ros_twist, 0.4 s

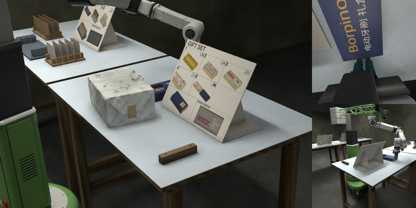R 754 -204 36, 0 -1 -100, 30 95 -1, 13. Base. Camera -795 -1451 781, 66 64 -40, 68 -73 -6

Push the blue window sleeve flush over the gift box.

twist: {linear: {x: 0.017, y: -0.009, z: 0.012}, angular: {x: 0.00, y: 0.00, z: 0.00}}
gripper: {position: 0.053}
cmd_vel: {linear: {x: 0.000, y: 0.000}, angular: {z: 0.000}}
